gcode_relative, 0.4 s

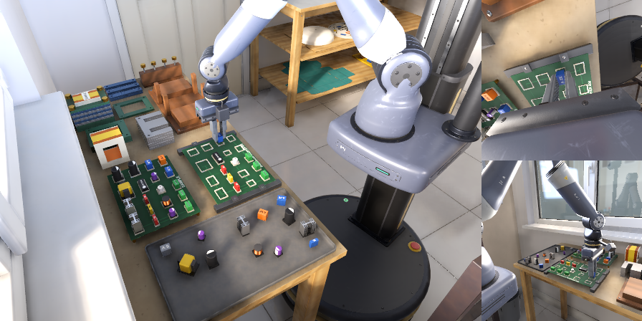R 364 -325 46, 0 -1 -100, -98 20 0, 15. Base. Camera 832 337 655, -48 -58 -66, -76 65 -2

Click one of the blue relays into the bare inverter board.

G91 G1 X0.4 Y0.9 Z-10.4 A-0.2 B0.2 C0.0 S0.0
